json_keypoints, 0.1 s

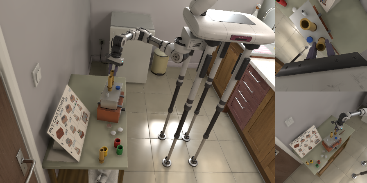R 722 143 287, 13 23 -96, 87 -50 0, 29. Base. Camera 715 1347 1113, -12 -77 -62, -99 6 12
{"arm": {"points": [705.8, 115.6, 402.3, 700.7, 155.0, 286.4, 742.9, 130.9, 286.6]}, "base": [0.0, 0.0, 0.000]}

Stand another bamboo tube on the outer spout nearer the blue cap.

{"arm": {"points": [705.9, 116.3, 402.3, 697.3, 157.6, 286.5, 746.7, 129.4, 286.7]}, "base": [0.0, 0.1, 0.000]}
